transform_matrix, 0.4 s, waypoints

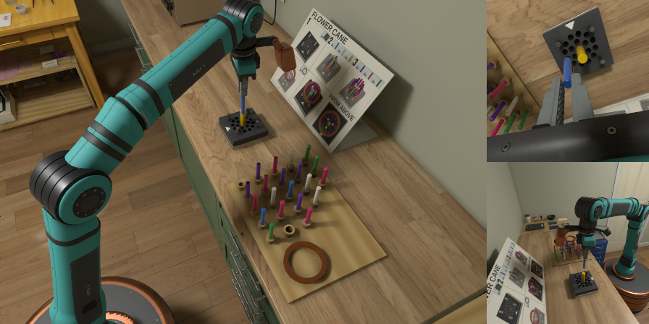R 640 435 203, 0 0 -100, 0 100 0, 11. Camera 444 -363 861, 15 62 -77, 97 -24 0
matrix: -1.000 -0.001 -0.001 0.640 -0.001 1.000 -0.002 0.435 0.001 -0.002 -1.000 0.203; gripper: 0.011

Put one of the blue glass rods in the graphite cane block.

matrix: -1.000 0.000 0.000 0.641 0.000 1.000 0.003 0.443 0.000 0.003 -1.000 0.172; gripper: 0.000
